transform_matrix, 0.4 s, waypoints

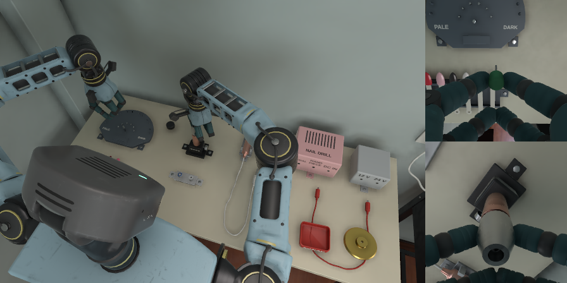R 520 36 107, 0 0 -100, 78 63 0, 19, tips 19 -17 108, 19 17 108, -19 6 103, -19 -6 104. L 439 291 215, 0 0 -100, 0 -100 0, 8, tips 18 12 130, 19 -12 131, -19 -6 130, -19 6 130. Base. Camera -12 -194 901, 53 19 -83, 31 -95 -2
right matrix: -0.630 0.777 -0.003 0.520 0.777 0.630 -0.004 0.036 -0.001 -0.004 -1.000 0.107; gripper: 0.019; thumb: 0.019 -0.017 0.108; index: 0.019 0.017 0.108; middle: -0.019 0.006 0.103; ring: -0.019 -0.006 0.104
left matrix: 1.000 0.001 0.003 0.439 0.001 -1.000 0.003 0.291 0.003 -0.003 -1.000 0.215; gripper: 0.008; thumb: 0.018 0.012 0.130; index: 0.019 -0.012 0.131; middle: -0.019 -0.006 0.130; ring: -0.019 0.006 0.130
base: 0.000 0.000 0.000

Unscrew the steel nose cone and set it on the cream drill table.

right matrix: -0.640 0.769 -0.001 0.520 0.769 0.640 -0.004 0.036 -0.003 -0.004 -1.000 0.108; gripper: 0.003; thumb: 0.019 -0.007 0.102; index: 0.019 0.001 0.097; middle: -0.019 0.001 0.100; ring: -0.019 -0.001 0.100
left matrix: 1.000 0.000 -0.001 0.439 0.000 -1.000 0.000 0.291 -0.001 0.000 -1.000 0.215; gripper: 0.000; thumb: 0.019 0.004 0.127; index: 0.016 0.001 0.126; middle: -0.019 0.006 0.124; ring: -0.019 -0.006 0.124
